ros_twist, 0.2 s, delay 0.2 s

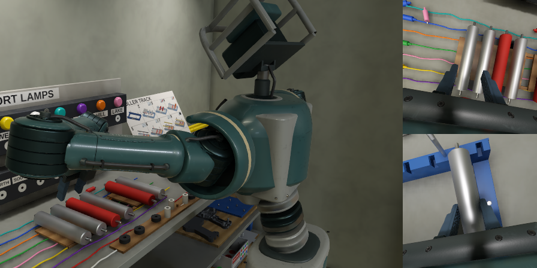R 407 -732 886, 44 0 -90, 1 -100 0, 37. L 433 257 962, 44 0 -90, -1 -100 0, 45. Base. Camera -280 816 1365, 48 -83 -27, -86 -51 4

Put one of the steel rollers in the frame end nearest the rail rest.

right_twist: {linear: {x: 0.000, y: -0.003, z: -0.022}, angular: {x: 0.00, y: 0.00, z: 0.00}}
right_gripper: {position: 0.024}
left_twist: {linear: {x: 0.000, y: 0.000, z: 0.000}, angular: {x: 0.00, y: 0.00, z: 0.00}}
left_gripper: {position: 0.045}
cmd_vel: {linear: {x: 0.000, y: 0.000}, angular: {z: 0.00}}
